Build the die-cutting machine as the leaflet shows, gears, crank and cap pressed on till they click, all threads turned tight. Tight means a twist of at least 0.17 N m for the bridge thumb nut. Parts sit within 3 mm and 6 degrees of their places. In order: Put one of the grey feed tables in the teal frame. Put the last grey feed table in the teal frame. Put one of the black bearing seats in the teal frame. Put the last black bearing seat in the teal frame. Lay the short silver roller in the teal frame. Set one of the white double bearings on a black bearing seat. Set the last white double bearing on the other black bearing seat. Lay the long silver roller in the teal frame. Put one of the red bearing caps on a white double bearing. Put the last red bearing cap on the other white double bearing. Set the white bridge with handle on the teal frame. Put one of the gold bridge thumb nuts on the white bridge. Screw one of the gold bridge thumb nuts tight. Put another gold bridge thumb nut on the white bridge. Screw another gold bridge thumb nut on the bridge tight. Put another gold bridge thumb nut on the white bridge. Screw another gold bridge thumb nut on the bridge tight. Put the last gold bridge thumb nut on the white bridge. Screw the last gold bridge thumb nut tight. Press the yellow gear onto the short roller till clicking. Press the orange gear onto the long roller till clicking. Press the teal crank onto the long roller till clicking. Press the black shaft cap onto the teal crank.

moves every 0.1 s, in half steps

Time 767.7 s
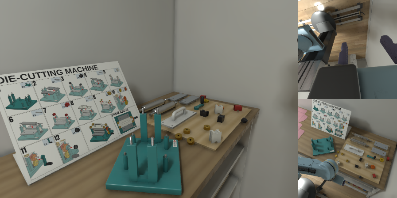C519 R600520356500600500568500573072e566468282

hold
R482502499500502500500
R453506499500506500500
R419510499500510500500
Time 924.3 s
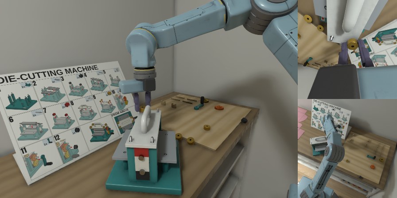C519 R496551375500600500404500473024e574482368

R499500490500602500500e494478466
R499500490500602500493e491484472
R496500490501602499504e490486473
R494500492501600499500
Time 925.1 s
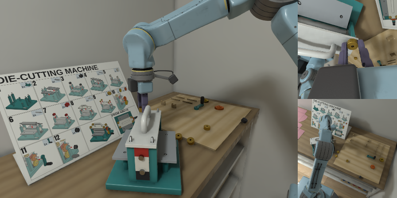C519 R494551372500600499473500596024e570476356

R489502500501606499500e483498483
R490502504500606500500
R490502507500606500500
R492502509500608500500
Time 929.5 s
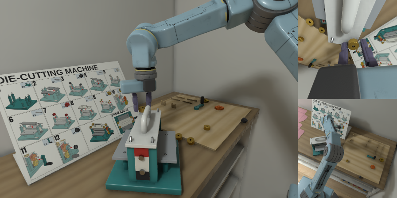C519 R496551376500600500407500463030e575483370

R494500506500440500500
R496500501500470500500
hold
hold
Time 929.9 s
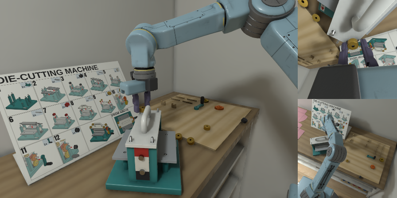C519 R495551377500600500421500439030e575485372

R501500496500528500489
R501500493500558500500
R501500490500580500500e493476465
R501500490500596500500e491472460
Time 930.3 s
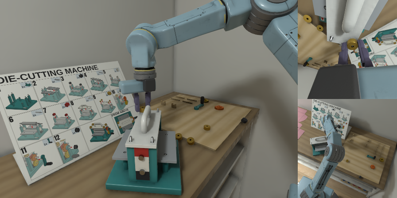C519 R495551375500600500404500473023e575482368

R501500490500602500500
R499500490500600500500
R496500490500600500495
R494500492500602500500
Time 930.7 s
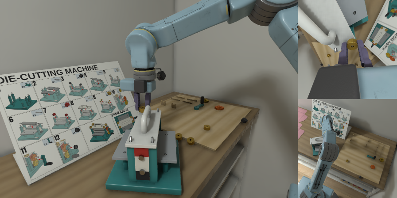C519 R495551373500600500412500548023e573478362

R493500493501602499500
R491500494501604499500
R490500496500606500500e486496480
R490500499500606500500e484498485
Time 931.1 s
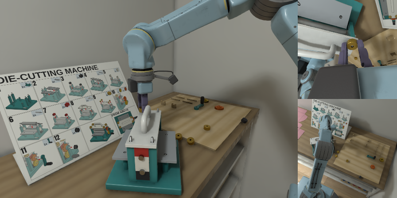C519 R493551372500600500474500596022e570476356

R489500500500606500500e481498482
R489500503500606500500
R490500504500606500500
R490500507499606499500
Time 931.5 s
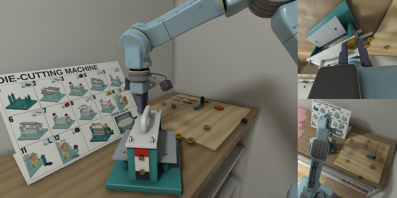C519 R491551372500600500552500586022e566475351

R492500509499606499500
R494500511500606500500
R497502511501606499500
R499502513501608499500e489502489
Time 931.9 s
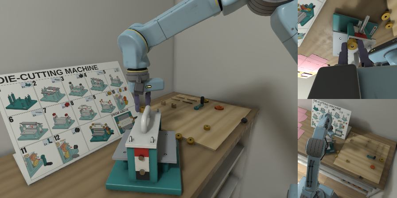C519 R490551373500600499595500531022e563475347

R502502513501608499500
R504502513500610500500
R506502511501610499500
R509502511501610499500
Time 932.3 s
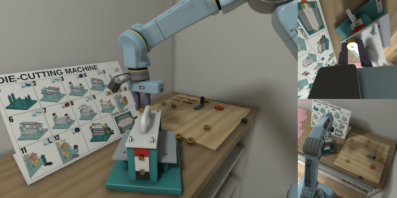C519 R490551376500600500581500441022e560475343

R509502508500610500500
R510502507500606500500
R510502504501592499500
R509502503501576499510e499496490
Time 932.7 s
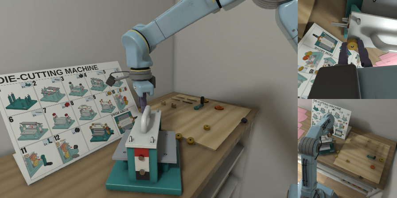C519 R492551377500600500516500401022e559474339

R504502504500528500507
R499500504500472500500
R492500500500430500500
R487500499500402500500
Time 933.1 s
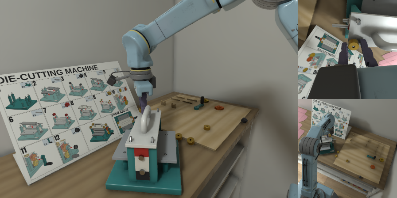C519 R492552378500600500526500403030e559474340

R487500496500392500500
R489500492500390500500
R491500489500388500500
R494500489500388500500
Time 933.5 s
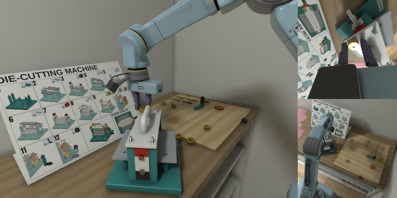C519 R489552376500600500589500455030e560475344

R497500486500392500500e511504523
R500500486500390500500
R503500489500390500500
R506500486500390500500
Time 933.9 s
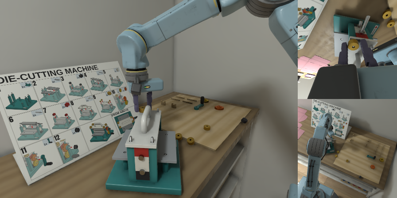C519 R489552373500600500593500536030e563475349

R507500487500390500500
R510500490500390500500
R513500493500392500500
R513500496500394500500
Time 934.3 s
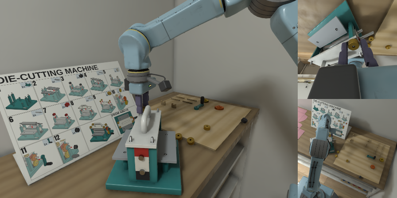C519 R491552371500600500545500589030e566475352

R513500498500394500500e520504525
R513500501500394500500
R513500504500396500500
R510500504500396500500
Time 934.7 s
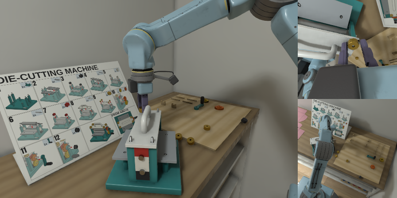C519 R494552371500600500457500590030e571476357

R510500507499400501500
R509500508499402501500
R506500511500400500500e513514532
R504500513500400500500e512518534
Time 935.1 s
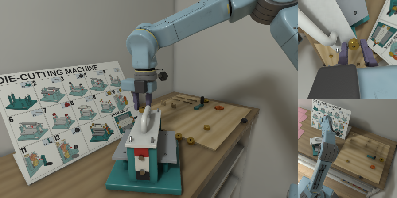C519 R496552373500600500406500535030e574478363

R503500514500400500500e509518531
R499500513500400500500
R496500510500412500500
R494500506500430500500
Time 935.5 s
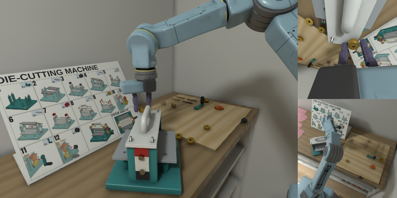C519 R496552376500600500404500470030e575482368

R494500503500456500500
hold
hold
R501498499500500500500
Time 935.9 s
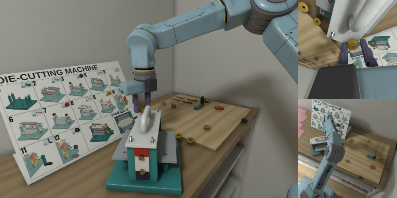C519 R495552376500600500416500446030e575483370

R500500500
R500500500500502500488
R500500497500522500500
R500500494500548500500
R501500493500574500500
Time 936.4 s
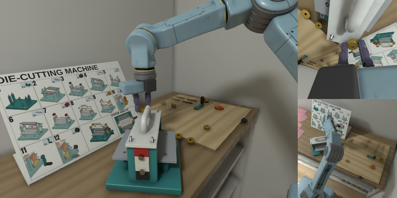C519 R495552376500600500408500462024e574482368

R501500490500592500500e497488480
R499500490500596500492
R499500490500600500500
R496500490500600500500
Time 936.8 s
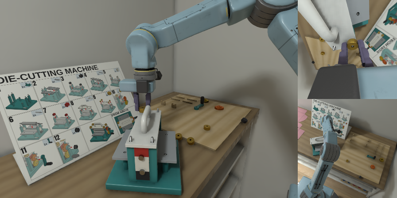C519 R495552374500600500406500533024e573479363

R494500492500602500500
R493500493501602499500
R490500496501604499500e484494479
R489500497500606500500e486496483
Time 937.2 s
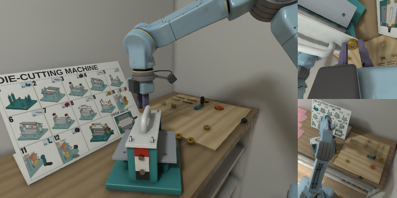C519 R494552372500600500448500585024e570476357

R489500500500606500500
R490500501500604500500
R490500504500604500500
R490500507500608500500
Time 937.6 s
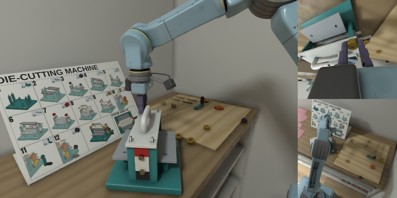C519 R492552372500600500535500594024e567475352

R492500509500608500500
R493500510501610499500
R494500511500608497500e486502489
R499500513499608499500e489502492
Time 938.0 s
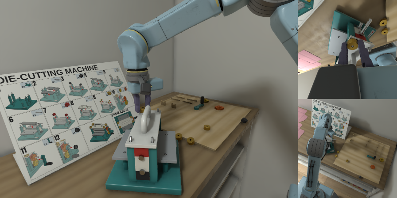C519 R490552373500600500593500537024e563475348

R500500514500608500500e489500486
R502500513501610499500e489498483
R504500513501606499500
R506502508500588500500
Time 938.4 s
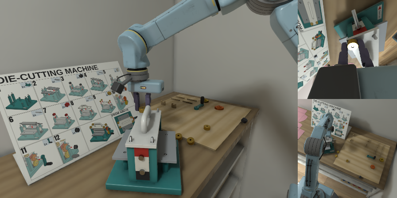C519 R490552376500600500591500458023e561475345

R504502504500564500500
R501502501499534499500
hold
hold
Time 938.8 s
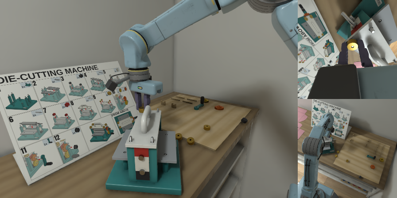C519 R491552376500600500575500434023e560475343

R500500500500500500510
R500500500500500500508
hold
hold
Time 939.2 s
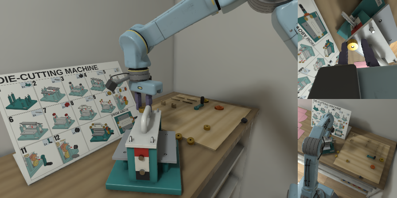C519 R490552376500600500575500433031e560475343

hold
hold
R499484501
R500466503500498500500
R516460507500490500500
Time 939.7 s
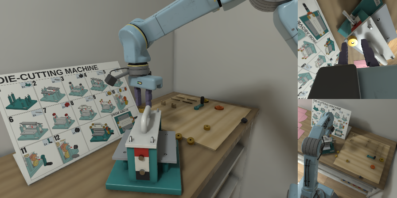C519 R491547377500600500576500435031e561474343

R535470512500480500500
R562490519500464500500
R584512526500450500504
R596530530500442500500
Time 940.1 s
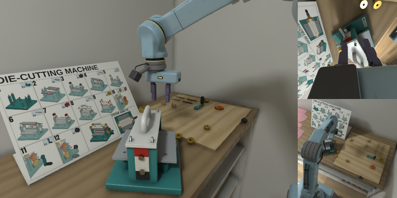C519 R506547382500600500592500461035e570469343

R602540530500438500500
R603542532500438500500
R603542532500440500500
R601544532500440500500
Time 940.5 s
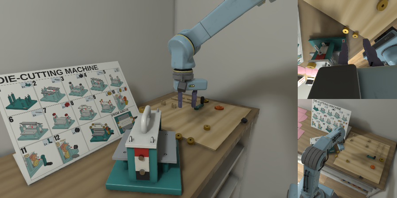C519 R529556389499600500600501507035e583466344

R599546530500440500500
R594548528500444500500e541500521
R581548523501452499500
R554546517501466499500
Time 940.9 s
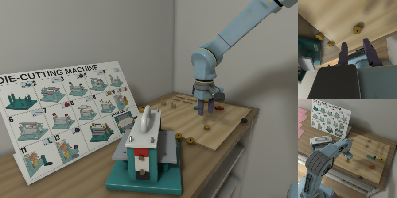C519 R548567395500600500589500545035e591465348

R530542510500482500500
R513524504500494500500
hold
hold
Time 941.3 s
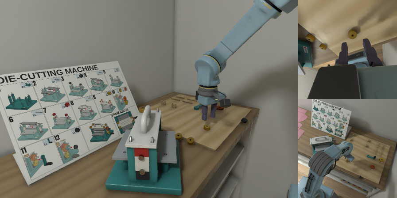C519 R550571396499600500587501550035e592467351

hold
hold
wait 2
R500520500
R500538500501500499500
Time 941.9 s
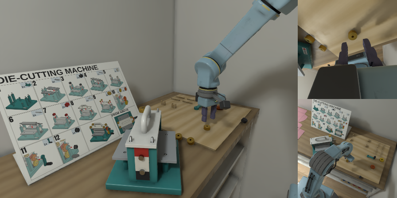C519 R550574396500600500587500550035e591467352

R499542501
R500534500
R503528500
R504518501
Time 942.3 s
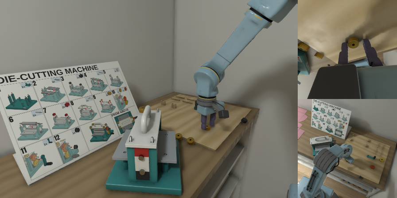C519 R550581396500600501587500550035e589470356

R501510501
hold
R500500500
R500498500500500500484
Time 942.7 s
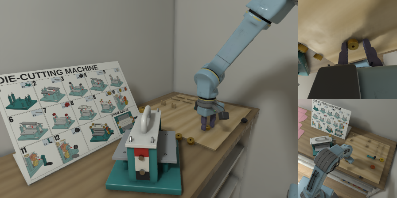C519 R550582396500600501587500550035e588470357

hold
R500500500
hold
hold
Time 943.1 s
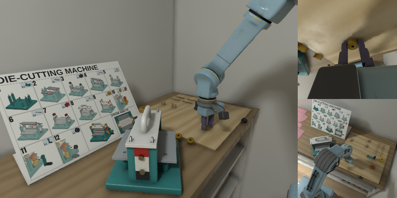C519 R550582396500600501587500550024e588470357

hold
R500500500500500500494
hold
hold
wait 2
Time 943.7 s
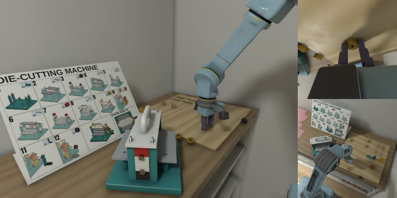C519 R550582396500600501587500550024e588470357

R499474499500496500500
R494448494500488500500
R483438483500474500500
R471444472500458500500
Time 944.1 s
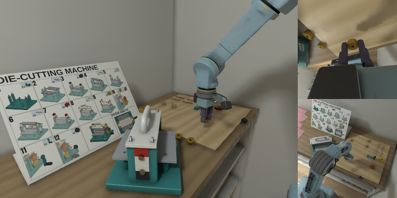C519 R548571394500600501578499562024e591467351

R466452466500446500500
R462460462500440500500
R460466461499438499500
R460468461500438500500
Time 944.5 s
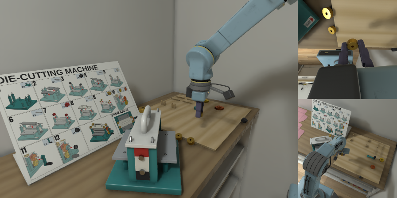C519 R539562385500600501543499590024e592464345

R460468461499436501500
R460468461500438500500
R460468461500438500500
R460468461500438500500e501498496
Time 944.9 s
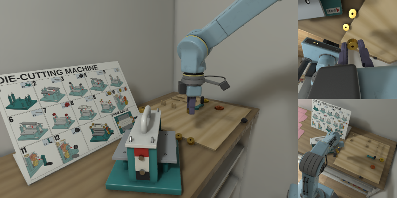C519 R531555376500600501495499600024e591463341

R460468461500438500500e500500497
R462470462499438499500
R459468459497438500500
R460468461499438501500
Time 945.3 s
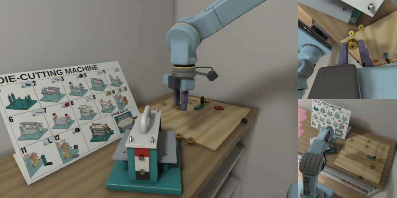C519 R522548367500600500450500586024e591463340

R460468461500438500500
R460468461500438500500
R460468461500438500500
R460468461500438500500
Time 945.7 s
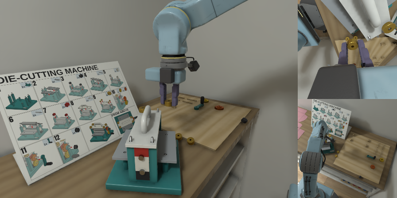C519 R513541358500600501415500553024e588463340

R460470461499438501500
R460470461499438501500
R460468461500438500500
R459468459500438500500
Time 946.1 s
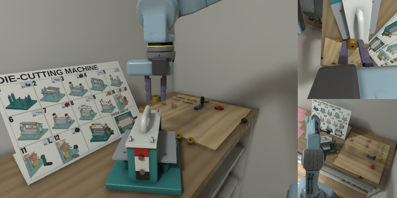C519 R504534349500600500400500508024e584465342

R460468461500438500500
R460468461500438500500
R460472461500438500500e466518520
R462478462499438499500
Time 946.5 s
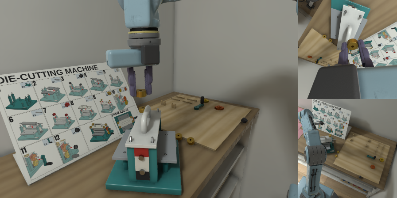C519 R497528341500600500406500466024e578468345

R466498466499446499500
R470522471500454500500
R479550479499468501500
R487568487499480501500
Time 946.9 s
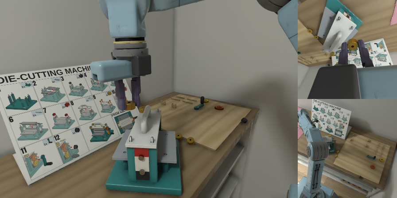C519 R490535335500600499424500435024e570472349

R494566494
R500552497
R501530499
hold
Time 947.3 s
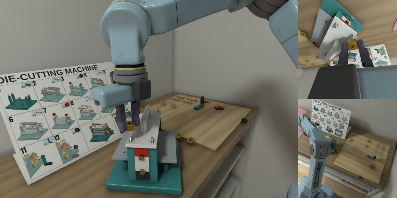C519 R489544334500600500426500433024e567475352

R500500500
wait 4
R500502500
R500506500
R501510501
